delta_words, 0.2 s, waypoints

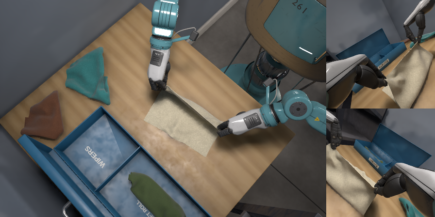R 5 813 324, 13 97 -20, -43 -13 -89, 0, tips 14 38 125, 21 49 125, 5 47 126. L 184 819 189, -40 92 3, 82 34 47, 0, tips 14 -36 126, 18 -48 125, 4 -48 126. Base. Camera 1773, 1 96 29, 100 -1 0

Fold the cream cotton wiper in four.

R left 9 down 7 near 10 tipaway 1 ccw 1t502519493i499489496m499495497 L left 5 down 9 near 8 tipleft 1 open 1t504477492i501512495m501505497 B500500500
